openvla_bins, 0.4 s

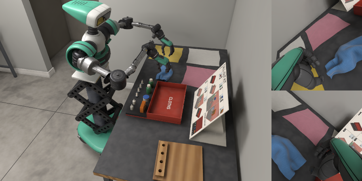R 198 -151 1545, 8 72 69, 99 4 -16, 29, tips 15 24 124, 21 68 125, 4 68 125, -12 68 121, -27 70 109. L 253 -293 1744, 3 83 56, -92 -20 33, 29, tips 15 -24 124, 21 -67 125, 4 -68 125, -13 -68 122, -28 -70 109. Base. Camera 975, -5 -78 -63

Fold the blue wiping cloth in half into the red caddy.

110 134 163 129 134 132 42 129 138 126 128 122 127 129 124 128 128 128 128 128 128 128 127 149 136 128 124 125 33 129 114 125 127 136 127 128 133 127 128 128 128 128 128 128 128 128 128
